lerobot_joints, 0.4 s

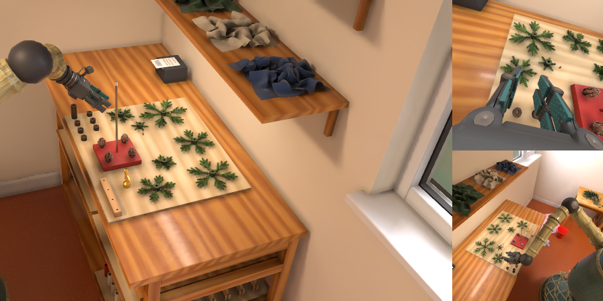R joints 124 -9 63 102 -110 -63 -68, 680 324 921, 71 10 -70, 15 -99 0, 35. Torso joints 514. Camera 699 -1456 2084, 21 77 -61, 98 -18 12
{"j1.pos": 124.4, "j2.pos": -8.8, "j3.pos": 62.8, "j4.pos": 101.9, "j5.pos": -109.9, "j6.pos": -62.5, "j7.pos": -68.4, "grip.pos": 31, "t1.pos": 514.3}

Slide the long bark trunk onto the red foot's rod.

{"j1.pos": 127.3, "j2.pos": -9.6, "j3.pos": 67.5, "j4.pos": 109.8, "j5.pos": -111.1, "j6.pos": -61.4, "j7.pos": -67.6, "grip.pos": 31, "t1.pos": 513.9}
